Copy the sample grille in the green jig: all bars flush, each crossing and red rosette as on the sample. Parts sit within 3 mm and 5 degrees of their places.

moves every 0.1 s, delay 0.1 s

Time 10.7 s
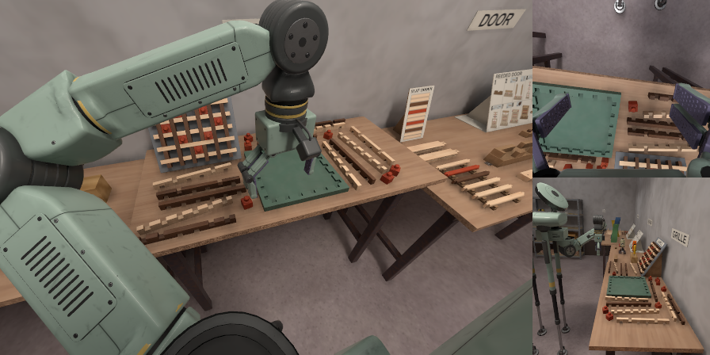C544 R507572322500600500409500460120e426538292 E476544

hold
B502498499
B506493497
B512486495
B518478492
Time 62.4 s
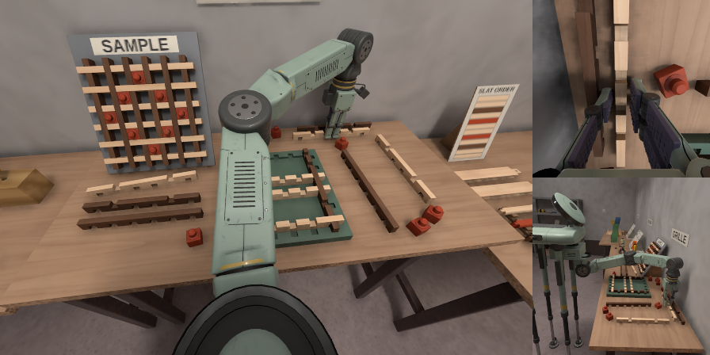C547 R554597394500600500511500401023e490552333 E493547

hold
hold
hold
hold
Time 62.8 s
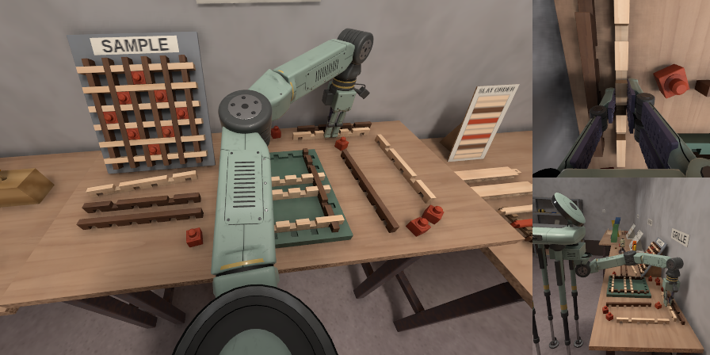C547 R554597394500600500511500401014e490552333 E493547

hold
hold
hold
hold
R500490500
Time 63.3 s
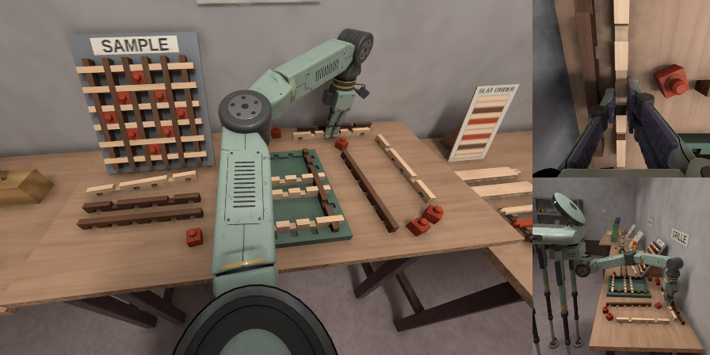C547 R554597394500600500511500401013e490552333 E493547

R499479500
R495466496
R487461491
R471472481
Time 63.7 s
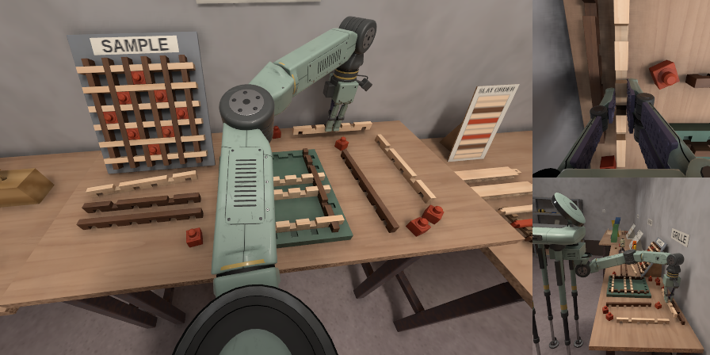C547 R554591394500600500511500401013e491548331 E493547

R456488471
R448498466
R447499464
R448500464
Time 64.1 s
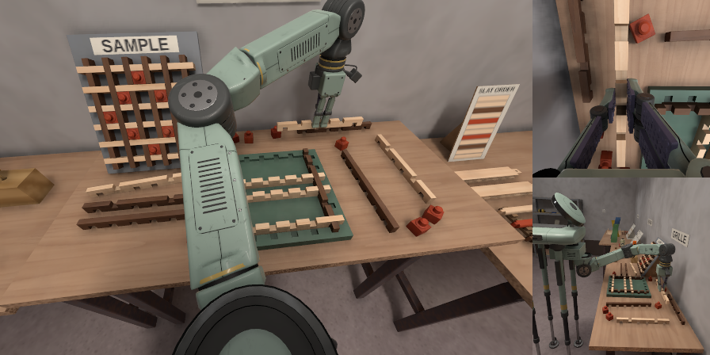C547 R537581383500600501511501401013e470543325 E493547

R448501464
R447501464
R450501466
R458506471
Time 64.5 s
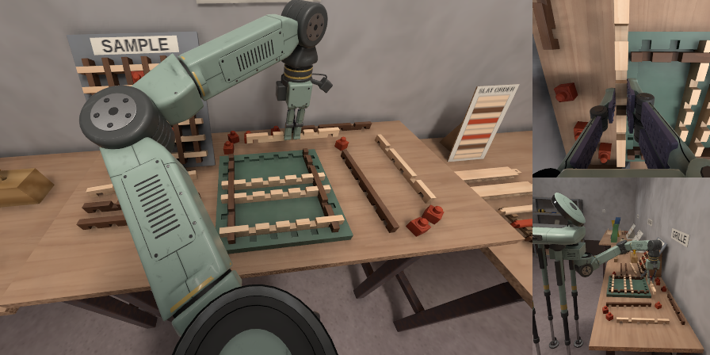C547 R517581370500600501511501401013e446543313 E493547

R469510478
R481513487
R493512496
R499507500
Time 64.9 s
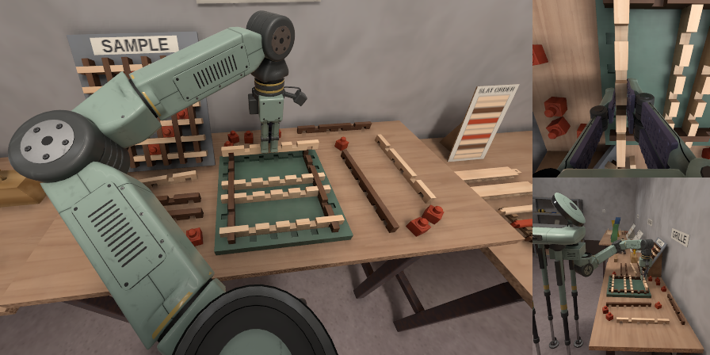C547 R501584358500600501511501401013e433546302 E493547

hold
R500500499
hold
R500501500
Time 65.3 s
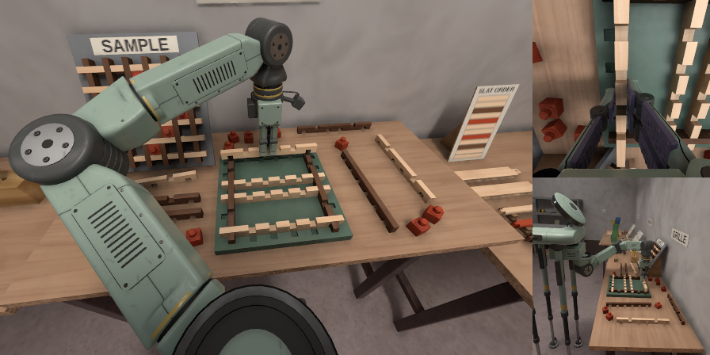C547 R500586358500600500511500401013e433546302 E493547

R500504500
R500508500
R500511500
R500511501
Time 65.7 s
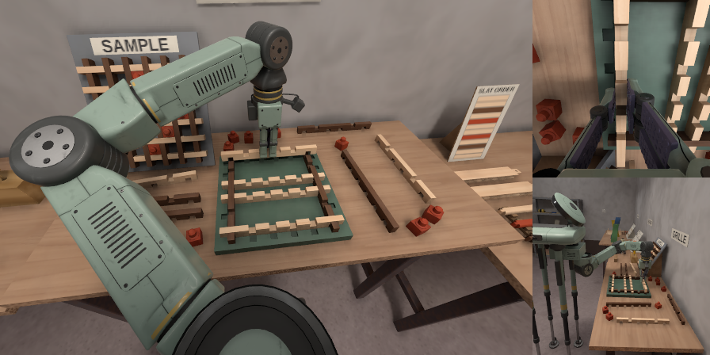C547 R500588358500600500511500401013e432547302 E493547

R500509501
R500507500
R500506500
R500505500
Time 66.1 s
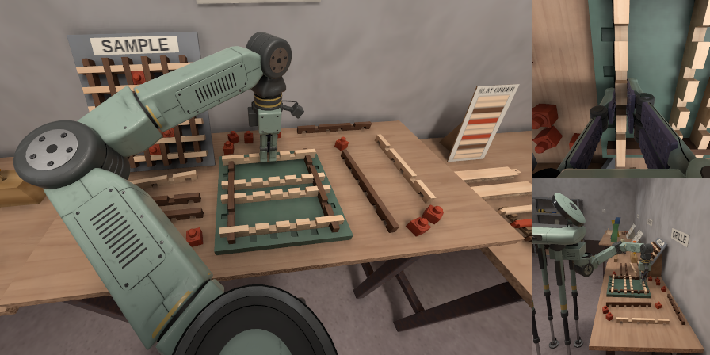C547 R500592358500600500511500401013e432549303 E493547

R500504500
R500503500
hold
hold
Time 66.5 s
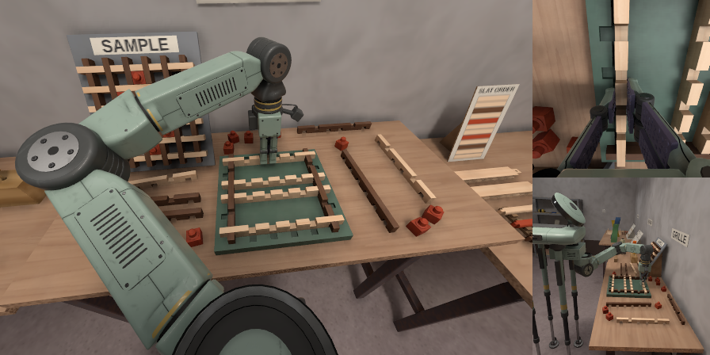C547 R500594358500600500511500401013e431550303 E493547

R500500500500500500514
hold
hold
hold
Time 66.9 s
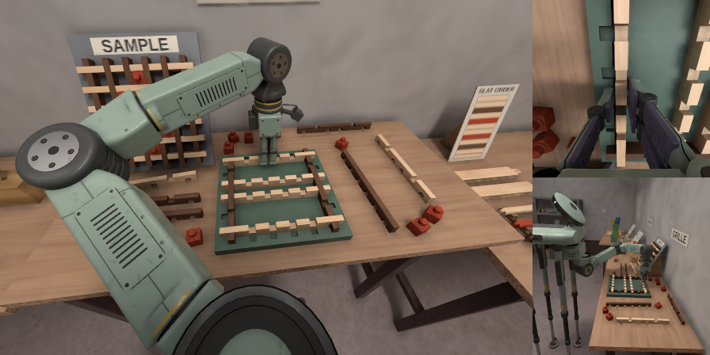C547 R500594358500600500511500401022e431550303 E493547

hold
hold
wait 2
R499489500
R496478498
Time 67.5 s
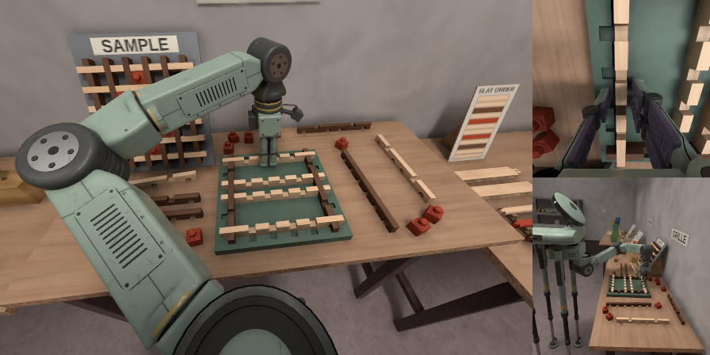C547 R500593358500600500511500401027e431550303 E493547

R481475488
R463480478
R449488470
R444496467e469498443
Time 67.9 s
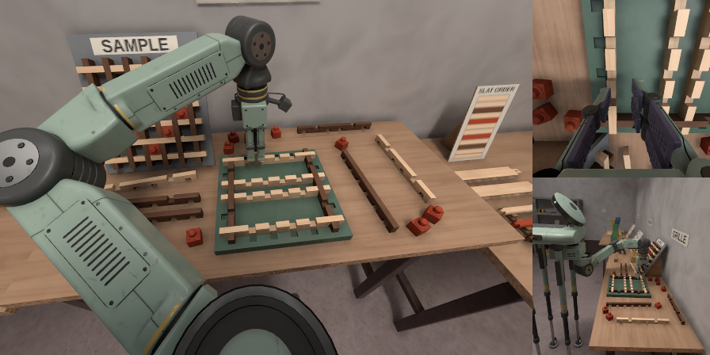C547 R489584352500600501511501401027e427547295 E493547

R441500466e472498438
R440500465e478494434
R441500466e483499437
R443501466e490499440
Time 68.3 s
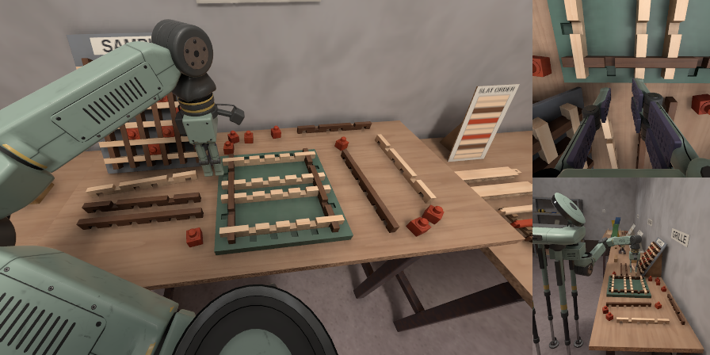C547 R467584339500600501511501401027e415546269 E493547

R447503469e495498444
R458505475e497503458
R475509485e497508477
R489511494e498506491
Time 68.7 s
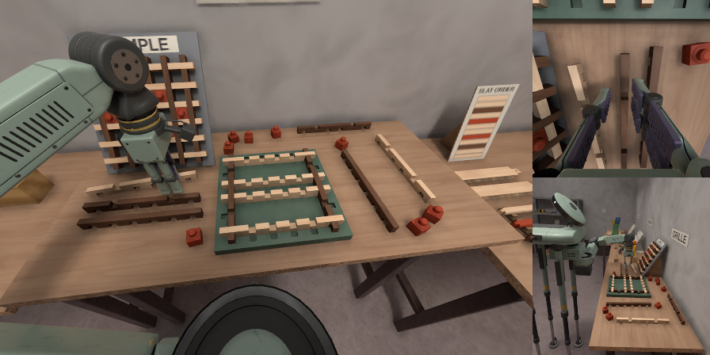C547 R445585326500600501511501401027e411547246 E493547

R497508499
hold
hold
hold
R500507500
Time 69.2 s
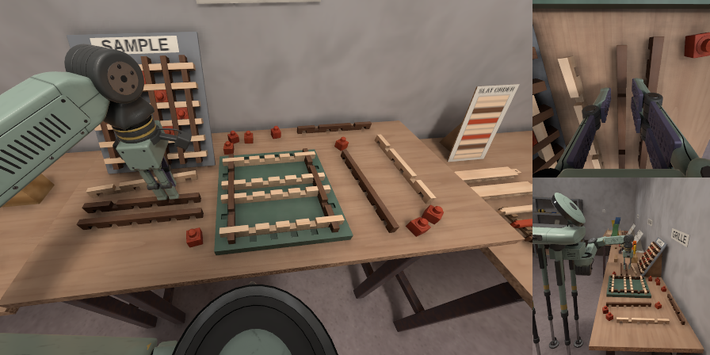C547 R443588325500600500511500401027e411549243 E493547

R501513500
R501511500
hold
hold
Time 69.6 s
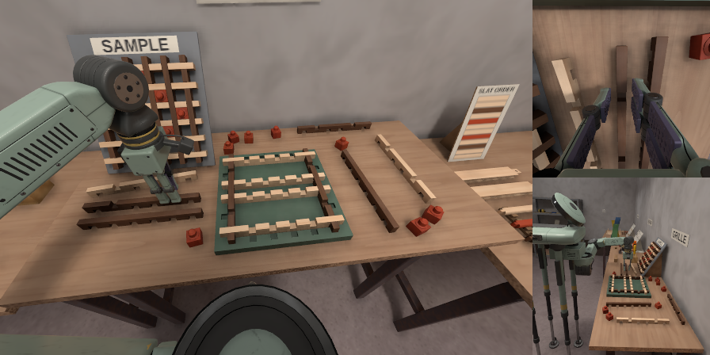C547 R443592325500600500511500401027e410551243 E493547

hold
R499507500
R499513499
R500514499
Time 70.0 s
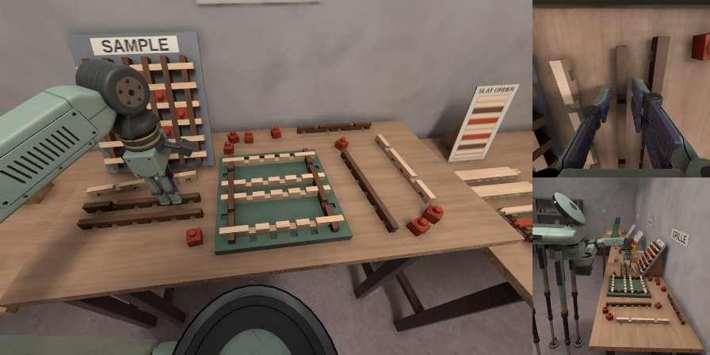C547 R443593325500600500511500401027e410551243 E493547

R500511500
R500506500
hold
hold
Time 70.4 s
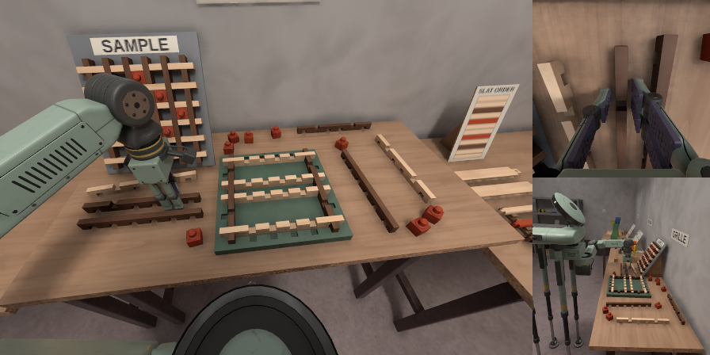C547 R443597325500600500511500401027e409554243 E493547

R500500500500500500479
hold
hold
hold
hold
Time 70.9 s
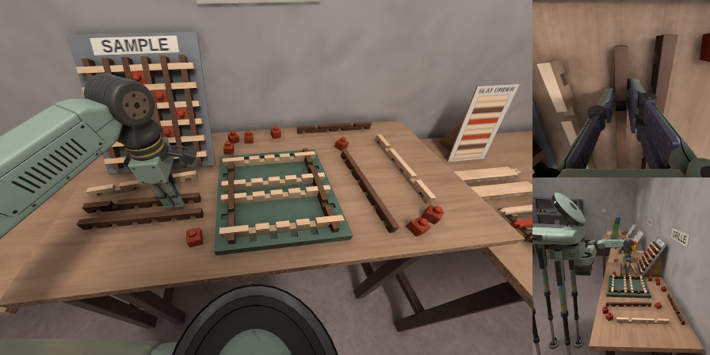C547 R443597325500600500511500401014e409554243 E493547

hold
hold
hold
hold
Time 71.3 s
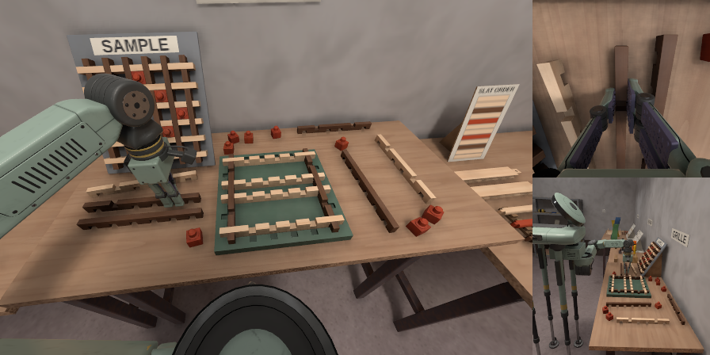C547 R443597325500600500511500401013e409554243 E493547

hold
R500490500
R501478501500499500500
R507466503500494500500
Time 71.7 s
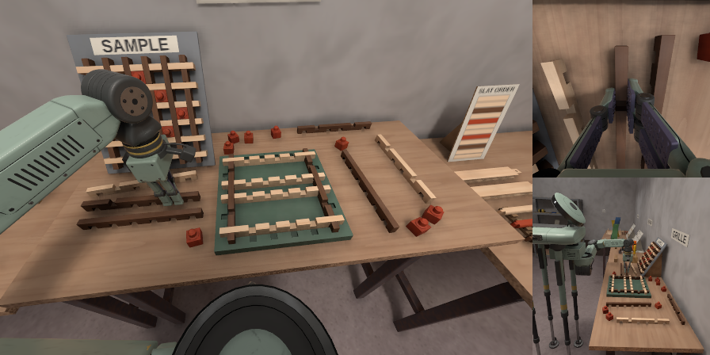C547 R443595325500600500511500401013e409553243 E493547

R514461506499488500500
R527472512499478500500
R537488517500470500500e511476526
R541499519500466500500e509485530
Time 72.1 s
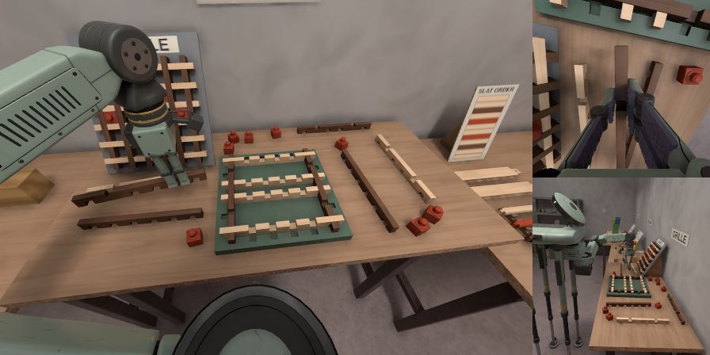C547 R451582328500600499536499407013e413542248 E493547

R542500519501466500500e508491534
R543500519501465500500e509493537
R542500519500465500500e510496539
R541500519500466500500e511500540
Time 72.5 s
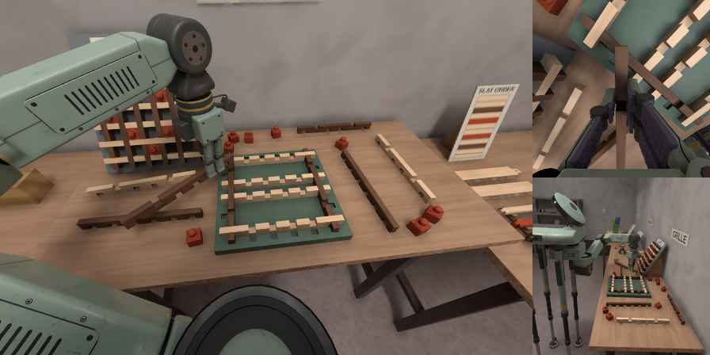C547 R467581335500600500573500431013e417537262 E493547

R542500519501465500500e512506544
R543500519501465500500e514505543
R540501518500467499500e516504540
R536505515500470500500e517500532
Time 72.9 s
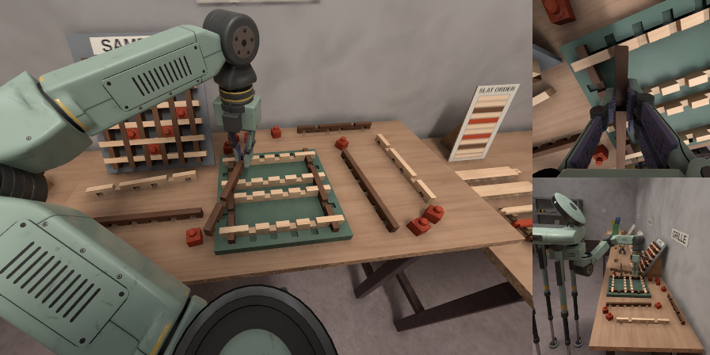C547 R487581344500600500598500482013e423538281 E493547

R528510512501476500500e514503525
R516511507501486500500e505510517
R506511503e499513510
R501508501500499499500e498509504
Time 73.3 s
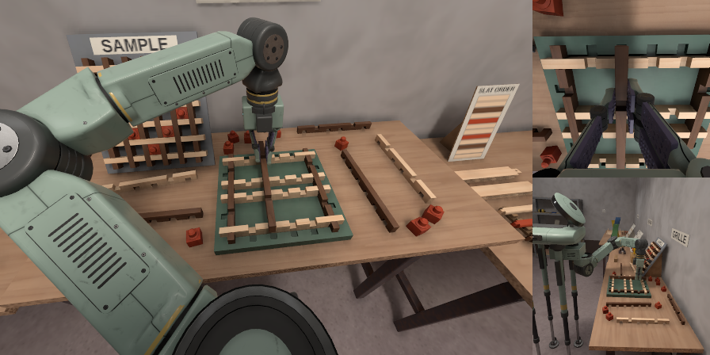C547 R497585349500600500599500511013e429539292 E493547

Re499504501
hold
hold
R500504500
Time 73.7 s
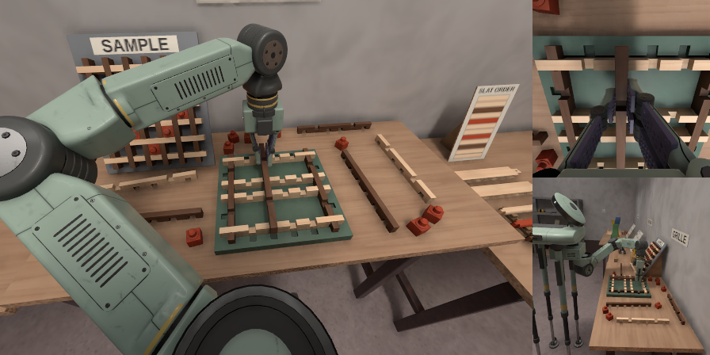C547 R498587349500600500599500511013e428542293 E493547

R500508500500499500500
R499511500
R499511500
R500509500
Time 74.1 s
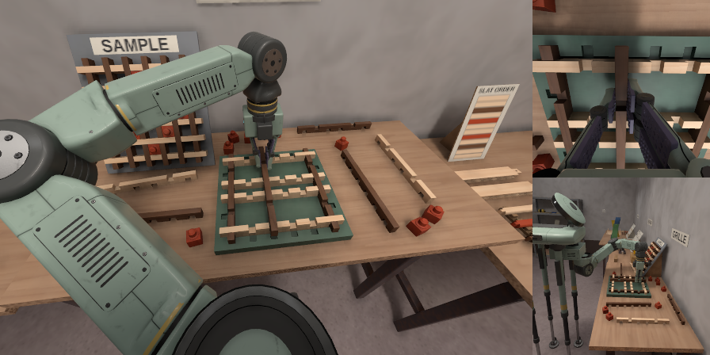C547 R497590349500600500599500512013e427543293 E493547

R500506500
R500505500
R500505500
R500504500
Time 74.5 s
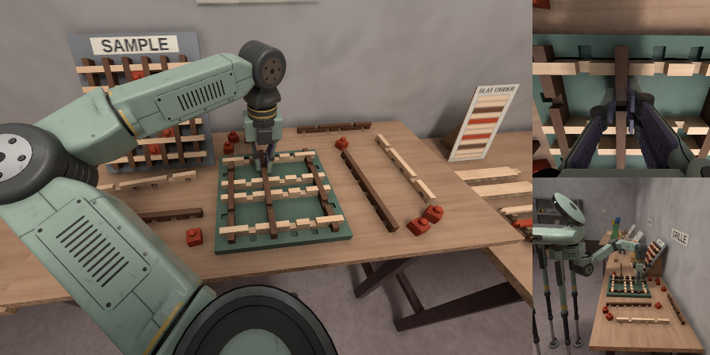C547 R497593349500600500599500512013e427544294 E493547

R500504501
hold
hold
hold
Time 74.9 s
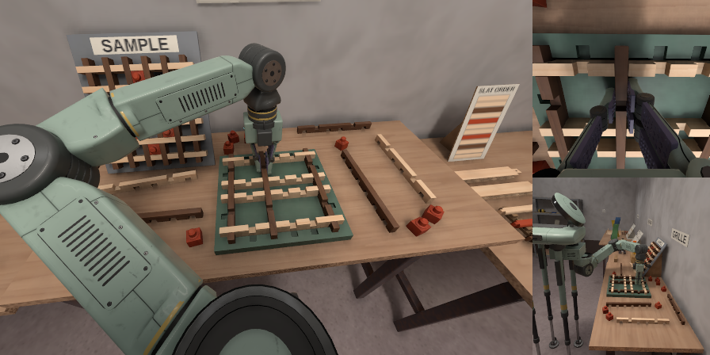C547 R497594349500600499599500512013e427545294 E493547

R500500501501500501514
hold
R500500500
hold
hold
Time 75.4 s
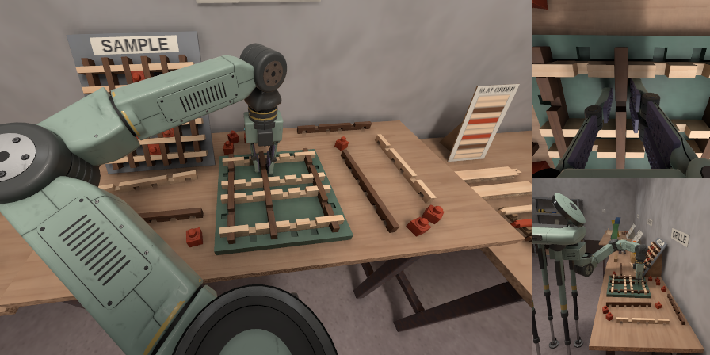C547 R497594349500600500599500512027e427545294 E493547

hold
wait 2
R500490500
R503480502500501500500
R514475509500508500500
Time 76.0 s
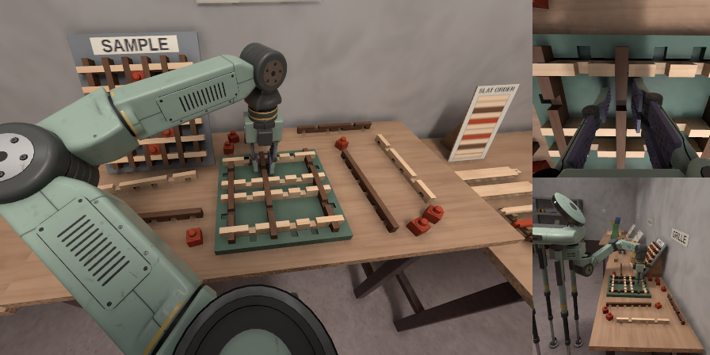C547 R497594349500600500599500512027e427544294 E493547

R527477519500515502500
R540486527500522503500
R548496532500527503496
R552500535501529503500
